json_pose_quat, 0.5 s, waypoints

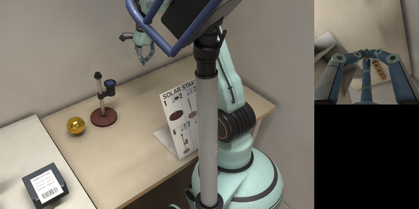R 493 -127 270, 0 0 -100, 37 -93 0, 7, tips 0 -11 146, 10 6 146, -11 6 146. Base. Camera -309 697 1020, 49 -56 -67, -75 -66 2
{"arm": {"position": [0.493, -0.127, 0.270], "rotation": [0.001, 0.982, 0.190, 0.000], "gripper": 0.007, "thumb": [0.000, -0.011, 0.146], "index": [0.010, 0.006, 0.146], "middle": [-0.011, 0.006, 0.146]}, "base": [0.000, 0.000, 0.000]}

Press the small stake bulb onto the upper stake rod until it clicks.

{"arm": {"position": [0.550, 0.046, 0.334], "rotation": [-0.003, 0.981, 0.195, 0.005], "gripper": 0.000, "thumb": [0.000, 0.001, 0.139], "index": [-0.005, -0.002, 0.136], "middle": [0.003, -0.002, 0.137]}}
